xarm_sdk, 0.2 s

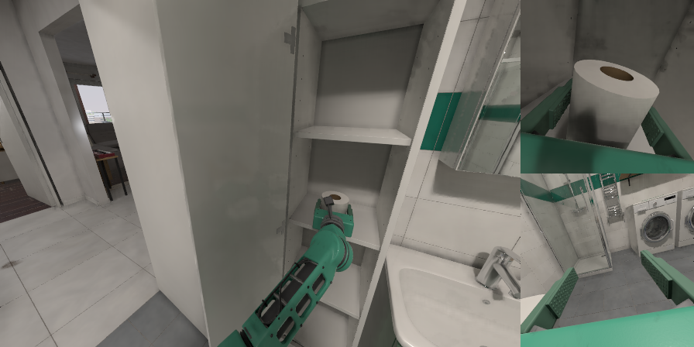R 28 -677 726, -95 -31 0, -31 95 0, 104. L 841 310 1095, 91 42 -1, 42 -91 -1, 91. Base. Head 48 20. Camera 262 69 1426, 63 70 -34, 74 -67 0
right.set_servo_cartesian([27.7, -677.4, 725.8, -171.3, -89.7, -170.5])
right.set_gripper_position(850)
left.set_servo_cartesian([841.5, 309.5, 1095.0, -140.0, -89.5, -15.1])
left.set_gripper_position(740)
base.move(0.0, 0.0, 0.0)
head.move(48.0, 20.1)

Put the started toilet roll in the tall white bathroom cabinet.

right.set_servo_cartesian([27.8, -677.0, 725.9, -173.5, -89.7, -168.2])
left.set_servo_cartesian([878.4, 321.7, 1087.6, -137.7, -89.5, -17.7])
left.set_gripper_position(710)
base.move(0.1, 0.0, 0.0)
head.move(47.9, 20.1)
